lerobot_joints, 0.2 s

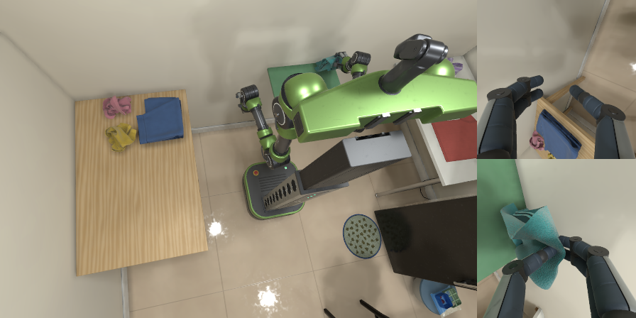R joints 19 3 105 5 -91 -16, 609 -351 279, 85 -2 -53, 53 -1 85, 0, tips 0 -7 142, 12 9 146, -12 11 147. L joints 12 -16 119 0 -105 -5, 434 290 212, 61 8 -79, -78 -11 -62, 40, tips 0 29 146, 12 -28 147, -12 -28 147. Torso joints 818. Base. Camera -278 555 1524, 27 -14 -95, -19 -98 9
{"right_j1.pos": 18.6, "right_j2.pos": 3.3, "right_j3.pos": 104.9, "right_j4.pos": 5.4, "right_j5.pos": -91.0, "right_j6.pos": -16.3, "right_grip.pos": 0, "right_thumb_x.pos": 0.0, "right_thumb_y.pos": -6.8, "right_thumb_z.pos": 142.2, "right_index_x.pos": 11.5, "right_index_y.pos": 9.4, "right_index_z.pos": 146.2, "right_middle_x.pos": -11.5, "right_middle_y.pos": 10.6, "right_middle_z.pos": 146.7, "left_j1.pos": 12.3, "left_j2.pos": -15.7, "left_j3.pos": 119.1, "left_j4.pos": 0.0, "left_j5.pos": -105.2, "left_j6.pos": -4.7, "left_grip.pos": 32, "left_thumb_x.pos": 0.0, "left_thumb_y.pos": 29.2, "left_thumb_z.pos": 145.6, "left_index_x.pos": 11.5, "left_index_y.pos": -28.2, "left_index_z.pos": 146.6, "left_middle_x.pos": -11.5, "left_middle_y.pos": -28.1, "left_middle_z.pos": 146.5, "t1.pos": 817.6, "forward.pos": 0.0, "left.pos": 0.0, "turn_left.pos": 0.0}

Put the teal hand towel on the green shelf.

{"right_j1.pos": 20.1, "right_j2.pos": -2.3, "right_j3.pos": 107.3, "right_j4.pos": 6.0, "right_j5.pos": -87.2, "right_j6.pos": -18.2, "right_grip.pos": 0, "right_thumb_x.pos": 0.0, "right_thumb_y.pos": 17.4, "right_thumb_z.pos": 127.2, "right_index_x.pos": 11.5, "right_index_y.pos": -14.5, "right_index_z.pos": 133.9, "right_middle_x.pos": -11.5, "right_middle_y.pos": -14.1, "right_middle_z.pos": 133.3, "left_j1.pos": 12.3, "left_j2.pos": -15.6, "left_j3.pos": 119.1, "left_j4.pos": 0.0, "left_j5.pos": -105.2, "left_j6.pos": -4.7, "left_grip.pos": 32, "left_thumb_x.pos": 0.0, "left_thumb_y.pos": 29.6, "left_thumb_z.pos": 145.5, "left_index_x.pos": 11.5, "left_index_y.pos": -28.3, "left_index_z.pos": 146.6, "left_middle_x.pos": -11.5, "left_middle_y.pos": -28.3, "left_middle_z.pos": 146.5, "t1.pos": 817.6, "forward.pos": 0.0, "left.pos": 0.0, "turn_left.pos": 0.0}
